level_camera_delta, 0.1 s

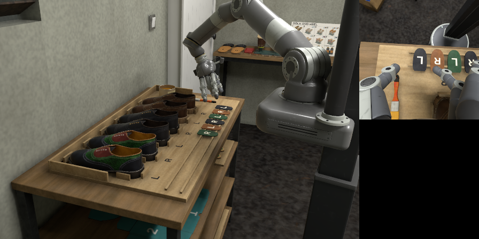R 201 539 1656, 47 87 -16, -32 -1 -95, 83, tips 0 -61 176, 30 124 157, 0 45 178, -30 125 157. Base. Camera 641, 1 39 92, 100 -2 0

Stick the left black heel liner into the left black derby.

R503512491499499494481t500510500i500500500m500488500r500500500 B500500500
